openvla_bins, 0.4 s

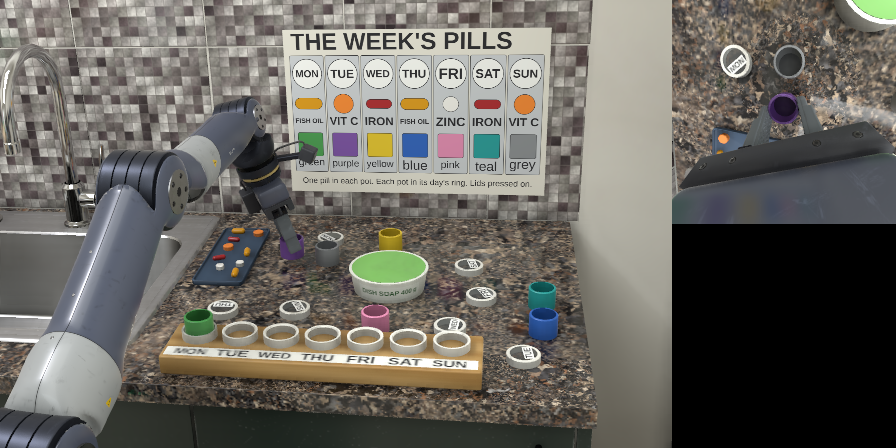R -77 26 1591, 33 83 45, 29 37 -88, 39. Base. Camera 1535, -4 -92 -39

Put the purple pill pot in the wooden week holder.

118 115 77 128 128 128 65 128 128 128
